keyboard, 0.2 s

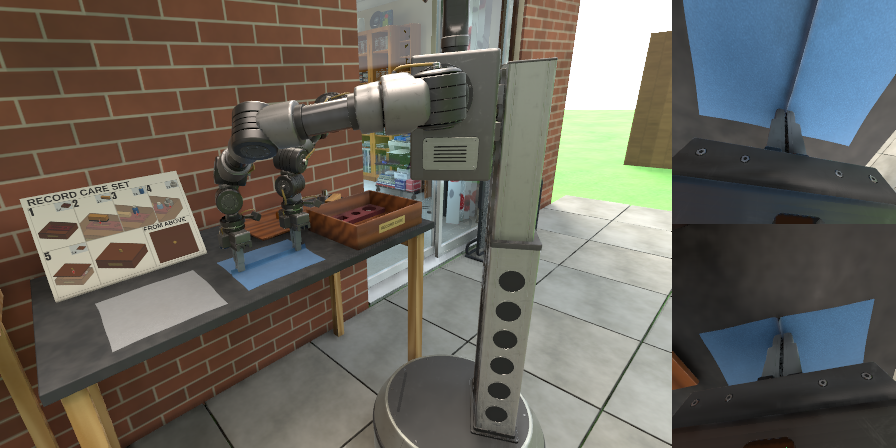R -159 472 1086, 0 100 0, 64 0 -77, 2. L -315 473 962, -1 100 0, 64 0 -77, 2. Base. Camera 491, -2 35 94, 100 7 0

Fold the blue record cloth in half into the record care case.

R> r33 z3 L> r34 w1 x2
